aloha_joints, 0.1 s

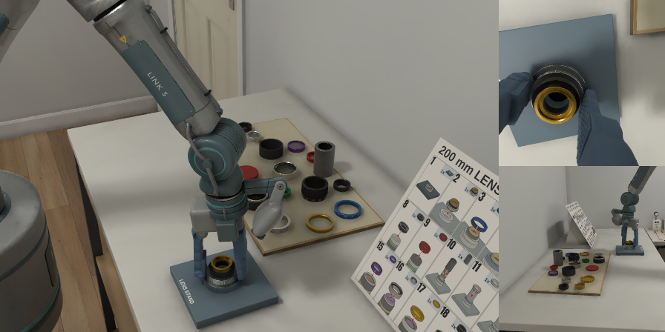R joints 36 34 112 4 28 76, 462 -302 49, 10 -3 -99, 90 -43 10, 54. Torso joints 163. Base. Camera 172 -1038 757, 33 78 -53, 92 -40 0
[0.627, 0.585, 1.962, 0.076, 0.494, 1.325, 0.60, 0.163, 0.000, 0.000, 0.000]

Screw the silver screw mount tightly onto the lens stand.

[0.623, 0.584, 1.964, -0.068, 0.502, 2.002, 0.46, 0.163, 0.000, 0.000, 0.000]
